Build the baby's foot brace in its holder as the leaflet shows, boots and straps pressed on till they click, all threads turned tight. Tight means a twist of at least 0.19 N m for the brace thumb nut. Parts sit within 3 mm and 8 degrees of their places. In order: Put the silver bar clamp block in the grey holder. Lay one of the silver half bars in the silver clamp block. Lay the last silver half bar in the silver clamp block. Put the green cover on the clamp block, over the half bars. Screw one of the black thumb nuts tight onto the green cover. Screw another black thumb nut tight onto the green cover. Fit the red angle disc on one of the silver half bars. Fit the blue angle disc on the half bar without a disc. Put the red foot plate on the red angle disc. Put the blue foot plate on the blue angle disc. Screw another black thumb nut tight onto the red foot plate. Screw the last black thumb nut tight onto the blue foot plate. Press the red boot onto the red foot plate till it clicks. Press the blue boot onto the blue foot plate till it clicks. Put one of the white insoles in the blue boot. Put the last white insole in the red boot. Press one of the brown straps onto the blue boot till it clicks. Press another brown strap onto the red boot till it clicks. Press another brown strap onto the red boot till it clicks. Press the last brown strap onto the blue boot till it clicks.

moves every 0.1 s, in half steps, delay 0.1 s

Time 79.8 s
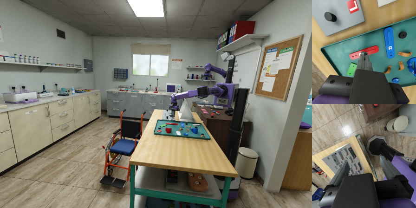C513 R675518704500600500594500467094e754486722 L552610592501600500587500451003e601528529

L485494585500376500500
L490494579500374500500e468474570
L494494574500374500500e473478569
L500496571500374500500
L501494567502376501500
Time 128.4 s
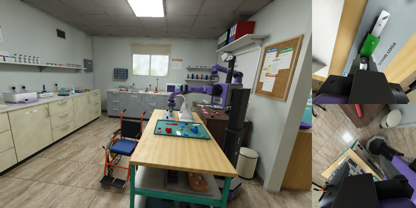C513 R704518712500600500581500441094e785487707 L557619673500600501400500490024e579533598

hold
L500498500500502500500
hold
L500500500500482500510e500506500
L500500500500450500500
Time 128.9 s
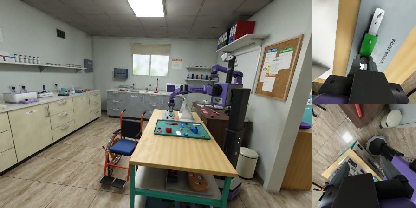C513 R704518712500600500581500441094e785487707 L557619673500600500400500496034e579533598

L501500498500414500500
L501500498500382500500
L500498500500362500500e502490504
L500498500500350500500
L500498500500346500500
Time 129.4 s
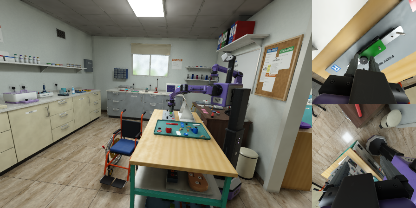C513 R704518712500600500581500441094e785487707 L558619673500600500423500436034e579532598

L500500500500346500500
L500500500501346498500e500488506
L500500500501346498500
L500500500501344498500
L500500500498344499500
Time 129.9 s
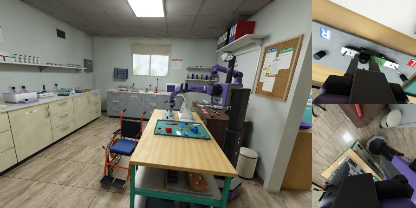C513 R704518712500600500581500441094e785487707 L557619673500600501517501401034e579529599

L500500500498346499500e504480511
L500498500498346499500
L500498500500346500500
L500500500500346500500e504480514
L500500500500346500500
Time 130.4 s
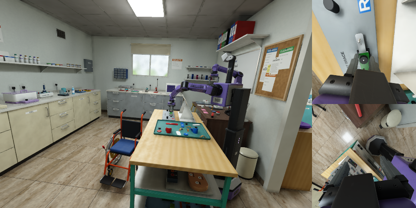C513 R704518712500600500581500441094e785487707 L557619673500600500594500466034e580525602

L501500498501346498500e504482511
L500498500501344498500
L500500500501344498500
L500498500498346499500e508476518
L500498500498346499500
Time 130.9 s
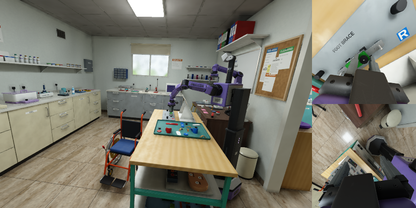C513 R704518712500600500581500441094e785487707 L558619673500600501576500565034e581520604

L500500500498346499500
L500500500500346500500e512472523
L500500500500370500500
L500498500500414500500
hold
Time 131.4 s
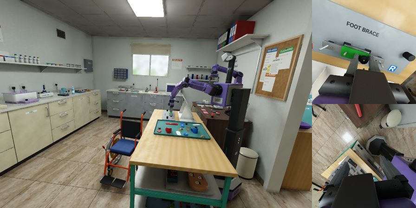C513 R704518712500600500581500441094e785487707 L558619673500600500487500599034e583515609

hold
hold
hold
L500500500500532500466
L501500498500564500500
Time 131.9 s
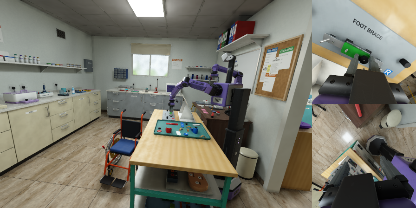C513 R704518712500600500581500441094e785487707 L557619673500600500475500597034e583514610

L501500498500600500500e490522478
L501500498500624500500
L500500500500636500500
L500500500500642500500
L500500500500644500500e490530478
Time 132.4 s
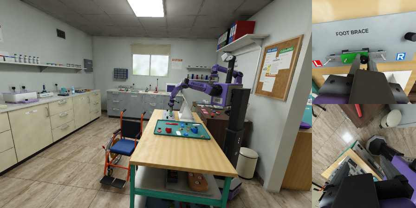C513 R704518712500600500581500441094e785487707 L558619673500600500545500589024e582517607

L500500500502646501500
L498500499502646501500
L498500499502644501500
L501500498500644500500e495522485
L501500498500644500500
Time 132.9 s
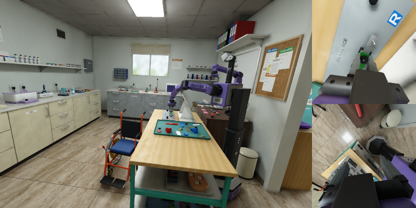C513 R704518712500600500581500441094e785487707 L558619673500600500600500501024e580523603

L500500500500644500500
L498500499502646501500e496522483
L498500499502646501500
L498500499502646501500
L498500499502646501500
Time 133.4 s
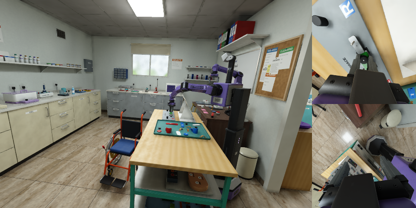C513 R704518712500600500581500441094e785487707 L558619673500600500564500423024e579526601

L498500499502646501500e496520489
L498500499502646501500
L500500500502640501500
L501500498499602502500
hold
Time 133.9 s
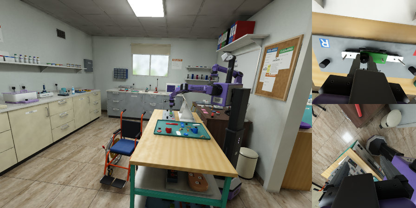C513 R704518712500600500581500441094e785486707 L557619673500600501474501403024e579530599

L503502497500526500500
hold
hold
hold
hold
L501502498500502500513
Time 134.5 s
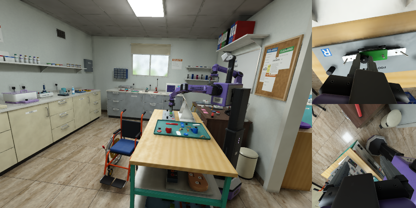C513 R704518712500600500581500441094e785486707 L557619673500600501458501409024e579530599

hold
hold
hold
L500488500
L500470497500498500500
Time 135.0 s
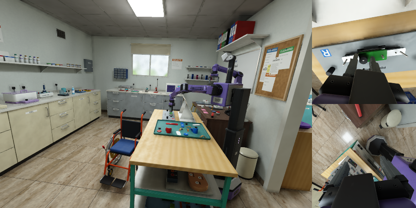C513 R704518712500600500581500441094e785486707 L558619673500600500457500410037e579530599

L491454474500480500500
L477448435500448500500e496482431
L464456395500416500500e499488397
L456472367500394500500
L451488352500382497500
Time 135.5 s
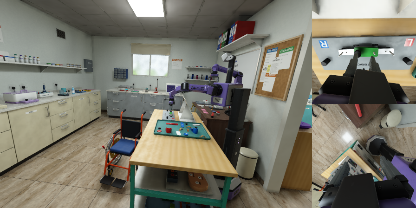C513 R704518712500600500581500441094e785487707 L555612665500600501477501403037e579527590

L450498346500376497500
L449504345500374497500
L450508346498374499500
L450512346498374499500
L449514345498374499500
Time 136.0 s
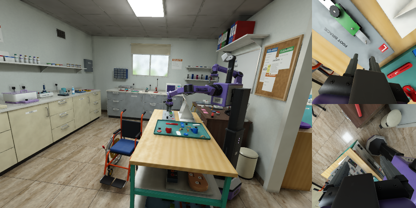C513 R704518712500600500581500441094e785487707 L545610636500600501555501417037e583529565

L450516343498374499500
L449516345498376499500
L449516345498376499500e545526436
L449516345498376499500e540516447
L449516345498376499500
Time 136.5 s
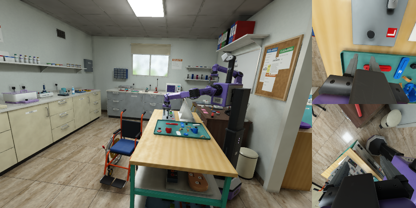C513 R704518712500600500581500441094e785487707 L535613606500600501599500487037e592536548

L449516345498376499500
L449516345498376499500
L447514347500376500500
L449514348500378500500
L452514353499380502500
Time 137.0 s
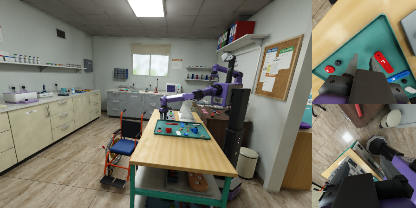C513 R704518712500600500581500441094e785487707 L524616576501600501575499566037e597538541

L456512370497394500500
L465510396497416500500
L475504431499444502500
L487502463
hold
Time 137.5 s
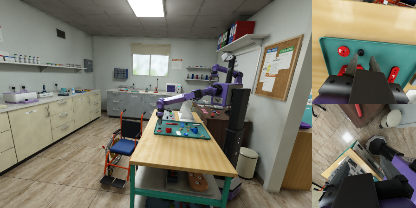C513 R704518712500600500581500441094e785487707 L517619552501600500517499599037e596537543

hold
hold
L500500500500500500500
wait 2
L502522501
L503544503
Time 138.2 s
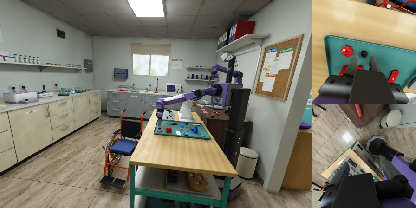C513 R704518712500600500581500441094e785486707 L516619550500600500512500599037e595537543

L503558503
L499556502
L498538499
hold
hold
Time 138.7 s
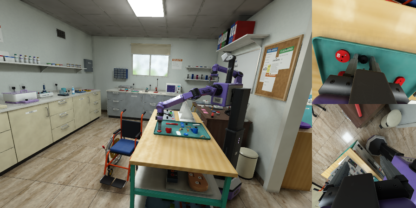C513 R704518712500600500581500441094e785486707 L516628550500600500512500599037e592537548

hold
hold
hold
L500500500500500500463
hold
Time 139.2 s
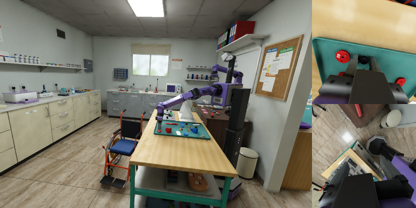C513 R704518712500600500581500441094e785486707 L516629550500600500512500599034e592537548

L502500501
hold
L500490503
L500470503
L510456525501492498500
L525448563500480500500
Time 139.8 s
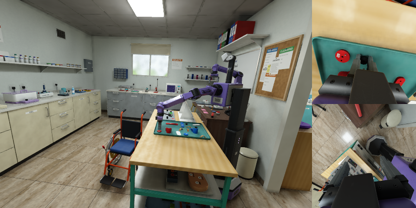C513 R704518712500600500581500441094e785486707 L516626550500600500511500599024e593537546

L539452602500470500500
L547460630498464499500
L553468643500460500500
L555474650500458500500
L558478653501456498500
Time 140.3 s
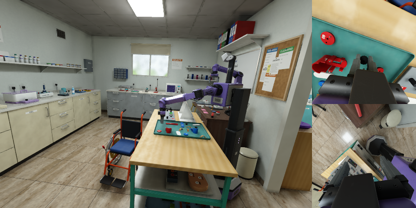C513 R704518712500600500581500441094e785486707 L523619568500600500493500600024e597537541

L558480653501456498500
L560480654501458498500
L560482654501458498500
L560480654501458498500
L558480653501456498500
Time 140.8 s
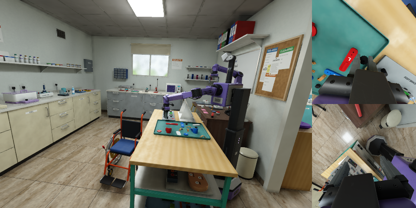C513 R704518712500600500581500441094e785486707 L534615598499600500465500594024e594535545

L557480652501456498500
L557480652500456500500
L558482653500458500500
L560486652500458500500
L558494650501458498500
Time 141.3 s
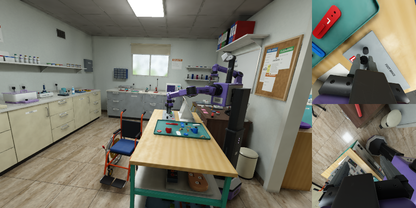C513 R704518712500600500581500441094e785486707 L545611628500600500439500579024e585532559

L556502646503458500500
L549514627503464500500
L537524595502472501500
L523526559500482500500
L511518530
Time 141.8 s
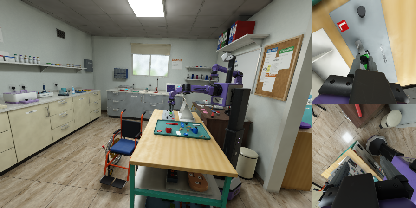C513 R704518712500600500581500441094e785486707 L555612655500600500420500561024e579529580

hold
hold
hold
hold
L500506500
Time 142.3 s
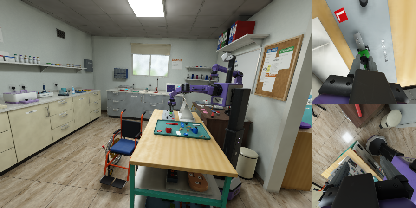C513 R704518712500600500581500441094e785486707 L557614659500600500418500557024e579529584

L501512498500502500500
L501522498
L501528498502506501500
L498524499502532501500
L498524499500566500500e499514502
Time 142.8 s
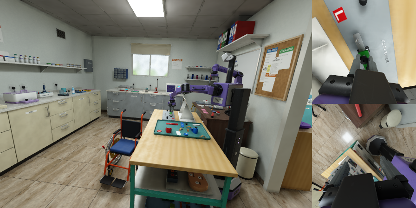C513 R704518712500600500581500441094e785486707 L557616659499600500419499559024e579529584

Re500504500 L498524499498604499500e500518500
L498524499498630499500e500518500
R492500503 L499522502498646499500e501518498
L497522500497652500500
L497522500497654500500
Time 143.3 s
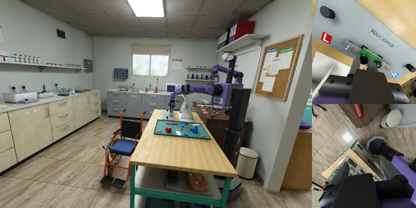C513 R705518712500600500581501441094e785487707 L557616659499600501480499598024e579531584

L497522500497654500500
L499522502498654499500e501514498
L499522502498654499500e501518498
L499522502498654499500
L497522503500656500500
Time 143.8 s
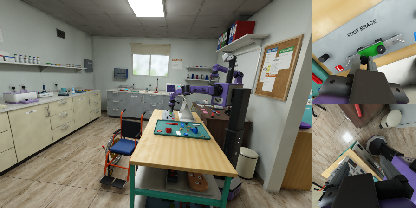C513 R705518712500600500581501441094e785487707 L557616659499600500574500567024e579533583

L497522503500656500500
L497522503500656500500
L497522503498654499500e501512498
L500522503498654499500e501518498
L500522503498654499500
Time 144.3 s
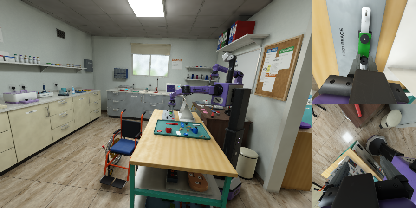C513 R705518711500600500581501441094e785487707 L557616659499600501592501460024e579534582

L500522503498656499500
L500522503498656499500
L502522504498656499500
L502522501498654499500e501512498
L497510500500654500500e502514494
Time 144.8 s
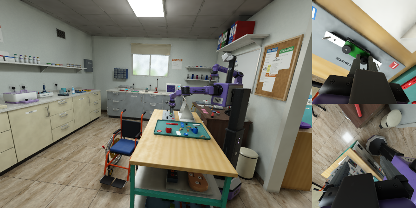C513 R704518712500600500581500441094e785487707 L557618659500600500522500402024e579536583

L501502498502654501500
L501502498502654501500
L500502500500652500500
L500502500498652499500
L500502500498652499500e501508498
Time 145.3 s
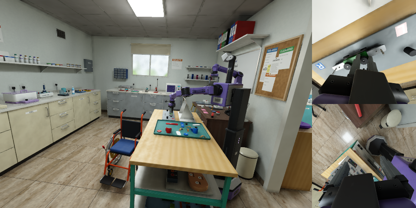C513 R704518712500600500581500441094e785487707 L557619659500600500427500432024e579537582

L500502500500646500500
L500502500500608500500
hold
hold
hold
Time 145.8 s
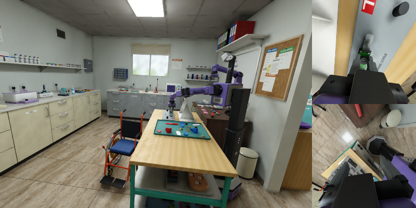C513 R704518712500600500581500441094e785487707 L557619659500600500400500502024e579538582

hold
hold
L500502500500466500510
L500502500500430500500
L500498500500390500500
